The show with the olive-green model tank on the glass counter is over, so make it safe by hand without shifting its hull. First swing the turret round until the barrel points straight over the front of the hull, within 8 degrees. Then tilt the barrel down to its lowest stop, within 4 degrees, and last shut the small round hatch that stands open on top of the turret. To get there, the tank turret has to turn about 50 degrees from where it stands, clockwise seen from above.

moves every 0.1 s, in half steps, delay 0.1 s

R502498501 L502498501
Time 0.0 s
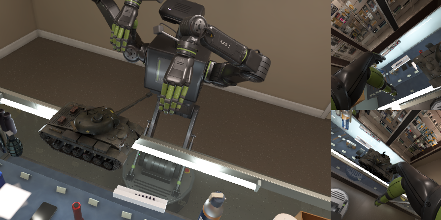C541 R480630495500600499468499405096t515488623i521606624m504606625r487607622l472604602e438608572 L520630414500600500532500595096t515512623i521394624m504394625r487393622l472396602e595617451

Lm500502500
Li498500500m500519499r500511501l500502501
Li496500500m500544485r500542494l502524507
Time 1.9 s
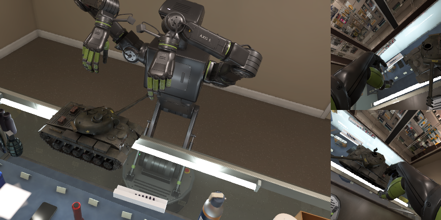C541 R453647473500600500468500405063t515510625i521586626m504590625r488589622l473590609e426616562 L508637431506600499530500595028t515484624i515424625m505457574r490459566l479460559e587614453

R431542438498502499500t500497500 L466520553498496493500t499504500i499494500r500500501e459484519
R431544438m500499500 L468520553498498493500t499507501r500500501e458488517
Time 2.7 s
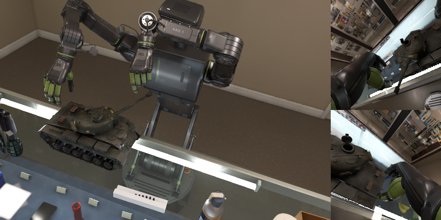C541 R424669448500600500467500406068t515506625i521588626m504588625r488589622l473590609e418624547 L495649450514599496525500597030t515485625i515422625m506457574r490460566l479461559e571608462

R489558488 L497532512
R497546497 L500522506
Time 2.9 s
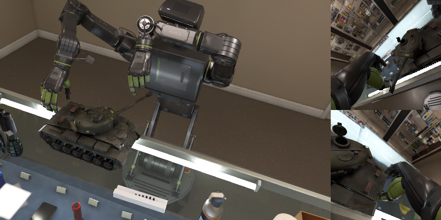C541 R422677446500600500467500406068t515506625i521588626m504588625r488589622l473590609e417626545 L494653452514599496525500597030t515485625i515422625m506457574r490460566l479461559e569609462

R502528501 L503512505
R504510501 L503504503
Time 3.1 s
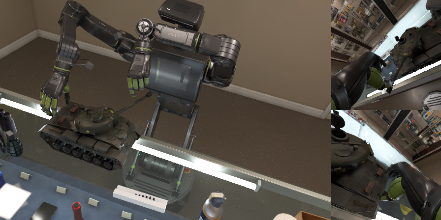C541 R421682446500600500467500406068t515506625i521588626m504588625r488589622l473590609e416627545 L494655452514599496525500597030t515485625i515422625m506457574r490460566l478461559e569610461

R504500501500502500500
hold
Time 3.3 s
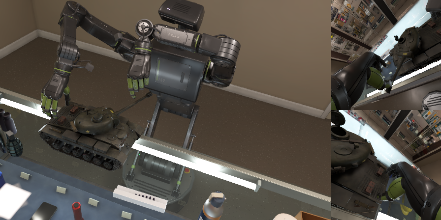C541 R421682446500600500467500406068t515506625i521588626m504588625r488589622l473590609e416628545 L494655452514599496525500597030t515485625i515422625m506457574r490460566l478461559e569610461

hold
hold
hold
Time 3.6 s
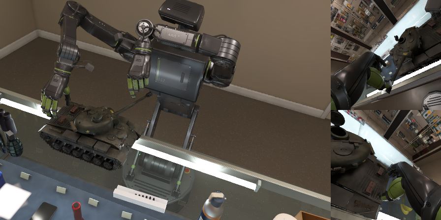C541 R422682446500600500466500406068t515506625i521588626m504588625r488589622l473590609e416628544 L494655452514599496525500597030t515485625i515422625m506457574r490460566l478461559e569610461

R505494504 L505496504
hold
L506496502
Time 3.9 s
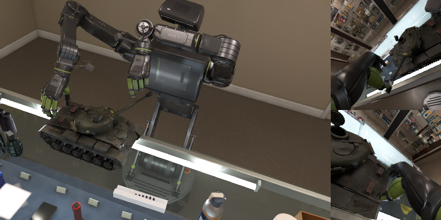C541 R422682446500600500466500406068t515506625i521588626m504588625r488589622l473590609e416628544 L494655452514599496525500597030t515485625i515422625m506457574r490460566l478461559e569610461

hold
hold
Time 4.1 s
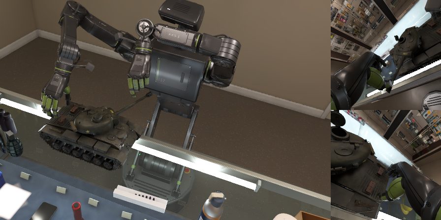C541 R422682446500600500466500406068t515506625i521588626m504588625r488589622l473590609e416628545 L494655452514599496525500597030t515485625i515422625m506457574r490460566l478461559e569610461

R502500501
R501512502
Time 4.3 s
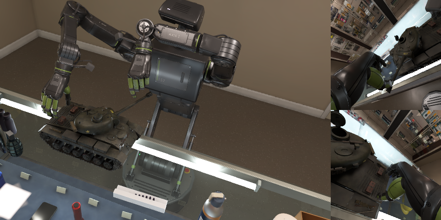C541 R422682446500600500466500406068t515506625i521588626m504588625r488589622l473590609e416628545 L494655452514599496525500597030t515485625i515422625m506457574r490460566l478461559e569610461

R499524502
R501524502
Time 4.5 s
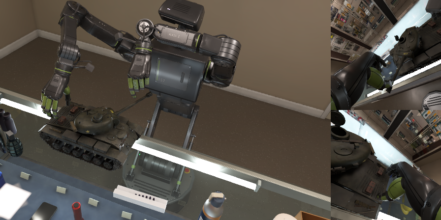C541 R422683446500600500466500406068t515506625i521588626m504588625r488589622l473590609e416628545 L494655452514599496525500597030t515485625i515422625m506457574r490460566l478461559e569610461

R502516501
R504510501
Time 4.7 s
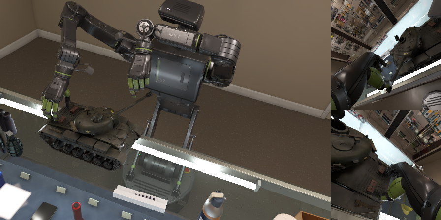C541 R421687446500600500466500406068t515506625i521588626m504588625r488589622l473590609e415629544 L494655452514599496525500597030t515485625i515422625m506457574r490460566l478461559e569610461

R504510501
R501514502
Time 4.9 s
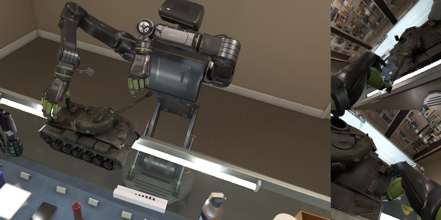C541 R421687446500600499466500406068t515506625i521588626m504588625r488589622l473590609e415629544 L494655452514599496525500597030t515485625i515422625m506457574r490460566l478461559e569610461

hold
hold
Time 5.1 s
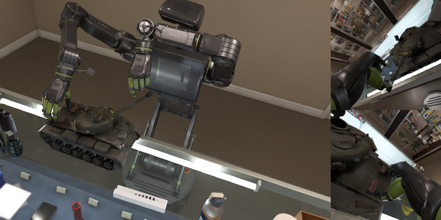C541 R422687446500600499466498406068t515506624i521588626m504588625r488589622l473590609e415629544 L494655453514599496525500597030t515485625i515422625m506457574r490460566l479461559e569610461

L500502500
R501514502i501501500 L500518500
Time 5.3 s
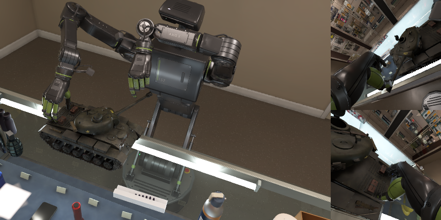C541 R421687446500600499466499406068t515505624i521588625m504588625r488589622l473590609e415629544 L494655452514599496525500597030t515485625i515422625m506457574r490460566l479461559e569610461

R501516502 L501538498
L501550496
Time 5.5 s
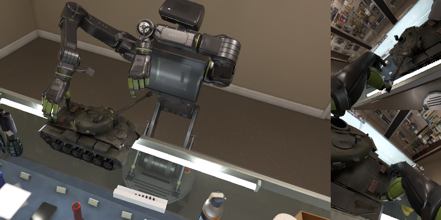C541 R421687446500600498466498406068t515505624i521588625m504588625r488589622l473590609e415629544 L494657453514599496525500597030t515485625i515422625m506457574r490460566l478461559e569611460

L502552492
L514536475500502500500e513512483
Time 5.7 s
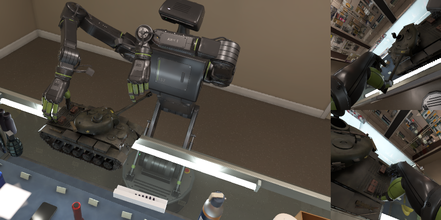C541 R421687446500600499466499406068t515505624i521588625m504588625r488589622l473590609e415629544 L494662452514599496525500597030t515485625i515422625m506457574r490460566l479461559e568612458

L526518453e533510480
Rt499500500 L534506439500502500500e542512477
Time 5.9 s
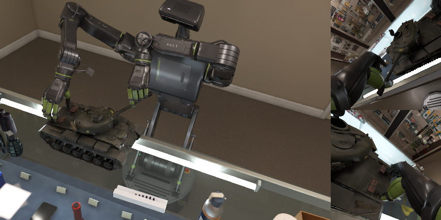C541 R421687446500600499466499406068t515505624i521588625m504588625r488589622l473590609e415629544 L495667450514599496526500597031t515485625i515422625m506457574r490460566l478461559e569614457

L532502434502504501500e540516476
Ri501501500 L525498430500506500500
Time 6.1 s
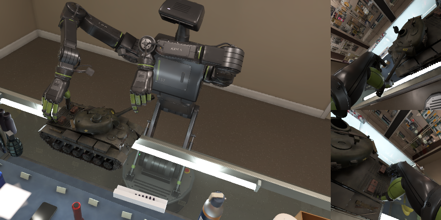C541 R421687446500600499466499406068t515505624i521588625m504588625r488589622l473590609e415629544 L498668444514599496527500596032t516486625i515422625m506457574r490460566l479461559e574615454

L518498430500506500500t499498499
L512498429500504500500
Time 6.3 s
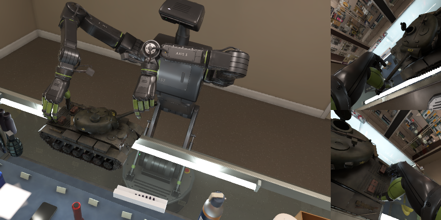C541 R421687446500600499466499406068t515505624i521588625m504588625r488589622l473590609e415629544 L501668435514599496529500596032t516486625i515422625m506457574r490460566l479461559e579618450

L506498429500504500500
Ri501502500 L501498432498504499500t499497500
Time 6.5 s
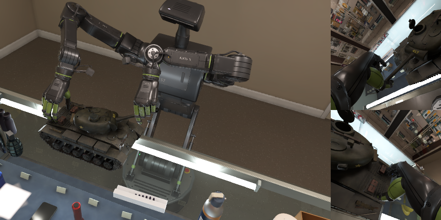C541 R421687446500600499466499406068t515505624i521588625m504588625r488589622l473590609e415629544 L502668429514599496530499595032t516486624i515422625m506457574r490460566l479461559e580620449

L496498441498504499500
L496500455e495508496
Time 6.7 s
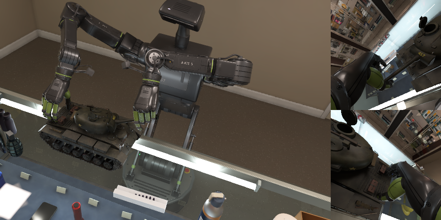C541 R421687446500600499466499406068t515505624i521588625m504588625r488589622l473590609e415629544 L502667422514599496532500595032t516486624i515422625m506457574r490460566l478461559e580622448

L496500470500502500500t498497500e494502498
L496498478
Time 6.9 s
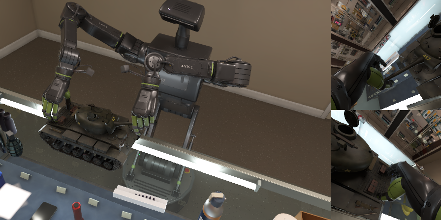C541 R421687446500600499466499406068t515505624i521588625m504588625r488589622l473590609e415629544 L501668416515599495533500594031t515485624i515422625m506457574r490460566l478461559e579623447

L497498482499502502500
L501500504t500497500
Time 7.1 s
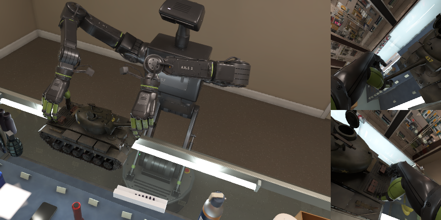C541 R421687446500600499466499406068t515505624i521588625m504588625r488589622l473590609e415629544 L501667414515599495533500594031t514485624i515422625m506457574r490460566l478461559e579623447

L505502526
Ri501503501 L507506540t500499500
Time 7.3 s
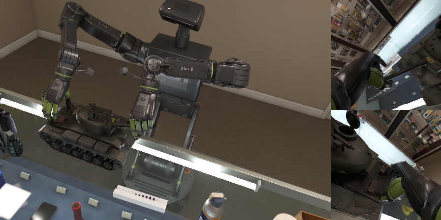C541 R421687446500600499466499406068t515505624i521588625m504588625r488589622l473590609e415629544 L500668414514599495534500594030t514484624i515422625m506457574r490460566l478461559e579623447

L510512538t501501500
L512522522501500502500t501502500
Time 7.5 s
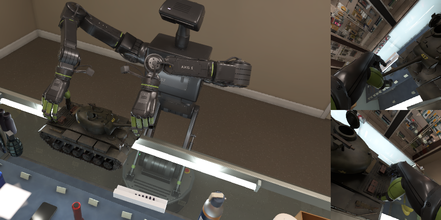C541 R421687446500600498466498406068t515505624i521588625m504588625r488589622l473590609e415629544 L501669419514599495534500594029t514483624i515422625m506457574r490460566l478461559e581623447

L513532506503500505500
Ri501503500 L514538496505500506500
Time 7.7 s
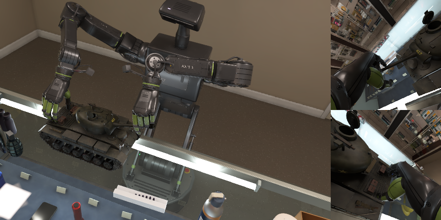C541 R421687446500600498466498406068t515505624i521588626m504588625r488589622l473590609e415629544 L502671421513599495534501594029t515484624i515422625m506457574r490460566l478461559e582623447

L512542495505500506500e517516490
L509544496504500507500e517516490
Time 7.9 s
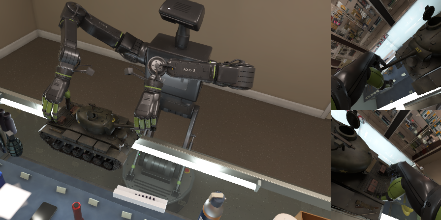C541 R421687446500600498466498406068t515505624i521588626m504588625r488589622l473590609e415629544 L503674421511599495534501594030t515485624i515422625m506457574r490460566l479461559e584625445

L507546498504500507500
L505546497504500507500
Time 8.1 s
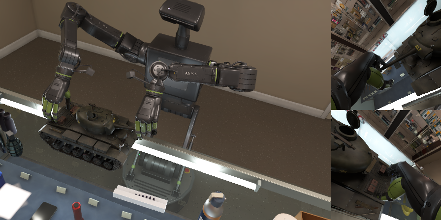C541 R421687446500600498466498406068t515506624i521588626m504588625r488589622l473590609e415630544 L504677421508600496534501594030t515485624i515422625m506457573r490460566l479461559e586626444

Ri501503499 L502540499505500506500
L500528500m499500502
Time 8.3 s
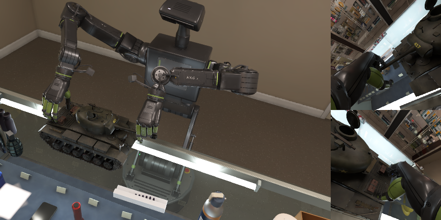C541 R421687446500600498466498406068t515506624i521588626m504588625r488589622l473590609e415629544 L504682420505600497534501594030t515485624i515422625m507457573r490460566l479461559e588629443

Lm499500503
L500508500502500501500
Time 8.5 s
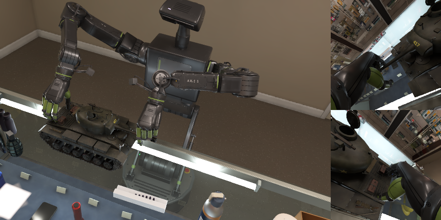C541 R422687446500600499466499406069t514505624i521589625m504588625r488589622l473590609e415629544 L504684420504600498534501594030t515485624i515422625m506457573r490460566l479461559e588630442

Lm500499503
hold
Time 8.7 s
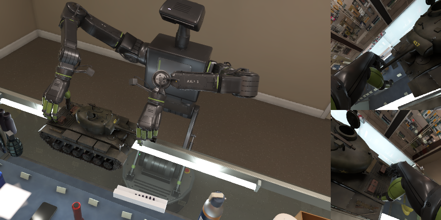C541 R422687446500600499466499406069t514505624i521589625m504588625r488589622l473590609e415629544 L504684420504600498533501594030t515485624i515422625m506457573r490460566l479461559e588630442

L500510500m500499503
Ri501501501 L498514499
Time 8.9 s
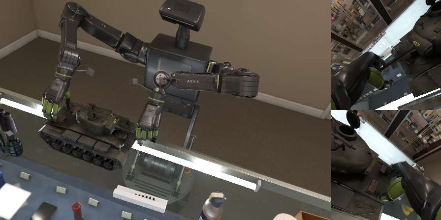C541 R422687446500600499466499406068t514506624i521589625m504588625r488589622l473590609e415629544 L504684421503600498533501594030t515485624i515422625m506457573r490460566l479461559e588630442

L498518499m500499503
Rt501499500 L500518500
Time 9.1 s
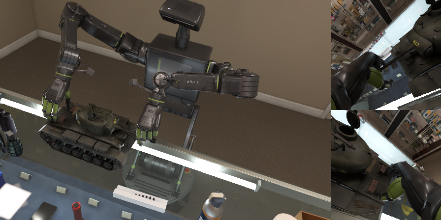C541 R422687446500600499466499406068t514506624i521589625m504588625r488589622l473590609e415629544 L504685421503600498533501594030t515485624i515422625m506457574r490460566l479461559e588630442

L500518500
L499518498
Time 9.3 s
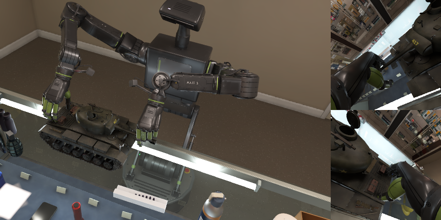C541 R421687446500600498466498406068t515505624i521589626m504588625r488589622l473590609e415629544 L504686421503600498533501594030t515485624i515422625m506456574r490460566l478461559e588631442

Ri501501500 L499518498
L500518500
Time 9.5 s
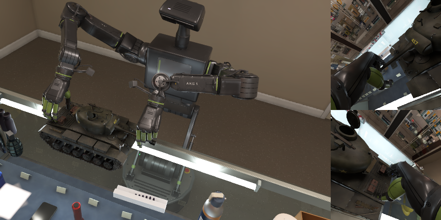C541 R421687446500600498466498406068t515505624i521589626m504588625r488589622l473590609e415629544 L504687420503600498533501594030t515485624i515422625m506457574r490460566l478461559e588631442

L500520500
L500500500502500499500
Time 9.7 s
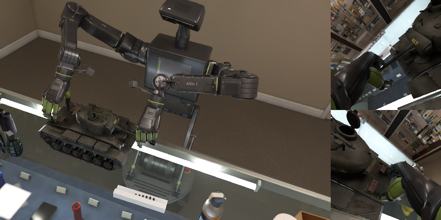C541 R421687446500600498466498406068t515506624i521589626m504588625r488589622l473590609e415629544 L504687420503600497533502594030t515485624i515422625m506456573r490460566l478461559e588631442

hold
Ri501500500 Lm500500503
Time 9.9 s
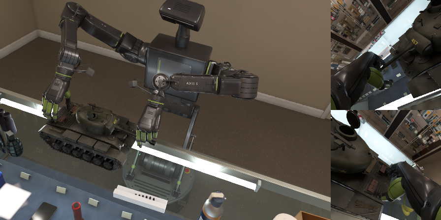C541 R421687446500600498466498406069t515505624i521588625m504588625r488589622l473590609e415629544 L504687421504600498533501594030t515485624i515421625m506456575r490460566l478461559e588631442

Lm500500501
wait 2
R503488503 L502486501
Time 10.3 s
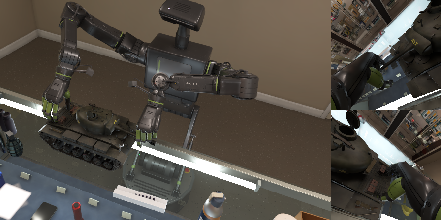C541 R421687446500600498466498406069t515505624i521588625m504588625r488589622l473590609e415629544 L504687420504600498533501594030t515485624i515421625m506457575r490460566l479461559e588631442

R503460503 L502466501502502501500m500500501
R504420501 L502442499m500500499
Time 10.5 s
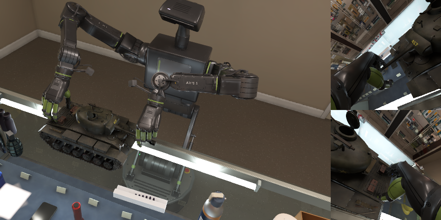C541 R421686446500600500466500406069t515505624i522589625m504588625r488589622l473590609e415629544 L504685420504600498533500594030t515485624i515421625m506456576r490460566l478461559e588631442

R507398504502500501500i499499500 L508428502
R511388497t500501500 L515420504502500501500
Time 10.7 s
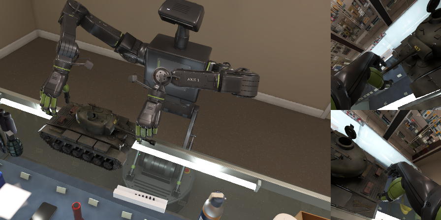C541 R421674446500600500466500406069t515505624i522589625m504588625r488589622l473590609e418625545 L504676420503600499534500594030t515485624i515421625m506456575r490460566l478461559e589628443

R517396486 L523420500m500500499e513470518
R532420461495498503500 L532426497
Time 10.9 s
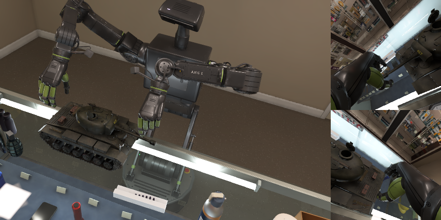C541 R423662445500600500466500406068t515505624i521588625m504588625r488589622l473590609e421620543 L506668420503600500534499594030t515485624i515421625m506456575r490460566l478461559e591625445

R548444437488498505500 L541430495
R558470423484500506500e531472442 L552436494
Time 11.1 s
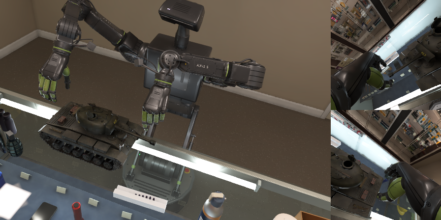C541 R427656438499600496467496406068t515505624i521588625m504588625r488589622l473590609e425616538 L510660420503600500534499594030t515485624i515421625m506456574r490460566l478461559e594622447

R563488418483502508500e521492435 L558444494
R563498418481502507500e511512428 L560450495
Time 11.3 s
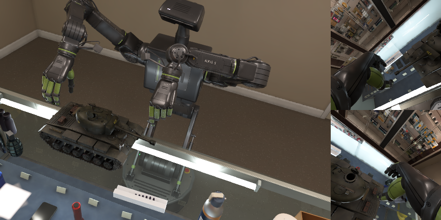C541 R434655429496599491467490406068t515505624i521588625m504588625r488589622l473590609e427615531 L516654419503600500534499594030t515485624i515421625m506456574r490460566l478461559e599621449

R561500420481500507500e509522426 L560458495
R559506426482500505500e510524430 L549468497
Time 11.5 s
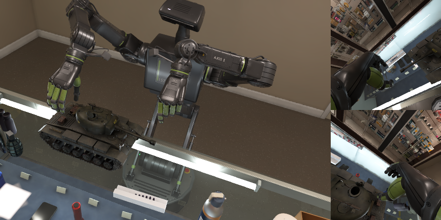C541 R440655419493598484467483407068t515505624i521588625m504588625r488589622l473590609e428617523 L522649418503600500534499594030t515485624i515421625m506456574r490460566l479461559e604620450

R556516437482500505500e513518439 L534478499
R541528466e504518464 L516488501
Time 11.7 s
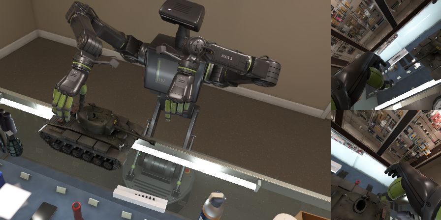C541 R446657411491597478467476409068t515505624i521588625m504588625r488589622l473590609e430619517 L526647418503600500534499594030t515485624i515421625m506456574r490460566l479461559e607620451

R526536497496500501500e490522485 L506494502
R510524509e488518497
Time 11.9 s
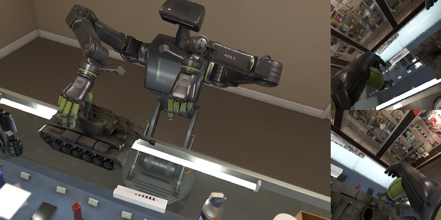C541 R449660410491597476467475409068t515505624i521588625m504588625r488589622l473590609e430620515 L527647417503600500534499594030t515485624i515421625m506456574r490460566l479461559e607620451

hold
hold
